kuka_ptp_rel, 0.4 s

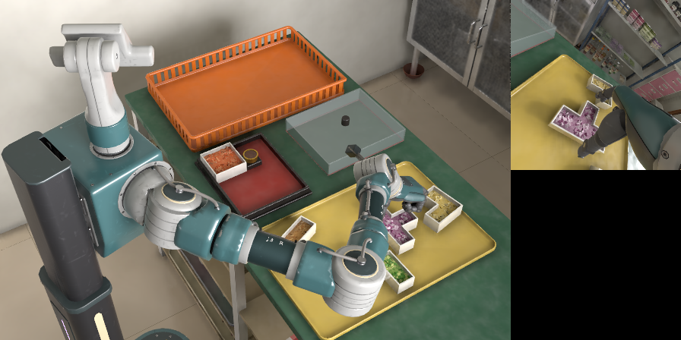R joints 71 63 -83 100 49 -60 59, 592 -295 73, -1 0 -100, 98 -20 -1, 96, tips 15 -12 123, 24 106 124, 6 106 125, -10 40 66, -21 39 59. Torso joints 632. Base. Camera -368 -899 1338, 46 53 -72, 74 -67 -2

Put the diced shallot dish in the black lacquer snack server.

PTP_REL {A1 -0.15, A2 0.07, A3 0.01, A4 -0.31, A5 -0.01, A6 0.15, A7 0.14}
